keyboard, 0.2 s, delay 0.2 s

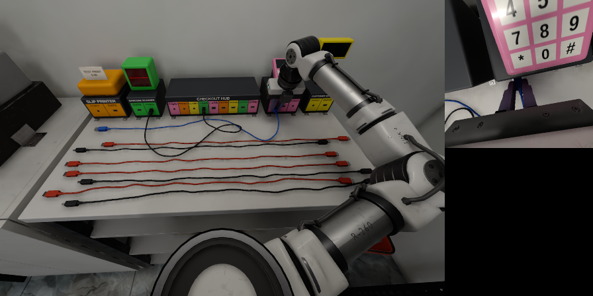R 202 377 540, -2 95 30, 100 0 4, 15. Base. Head 0 49. Camera 428, 0 75 66, 100 0 0

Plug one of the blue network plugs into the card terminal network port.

> d1 z13
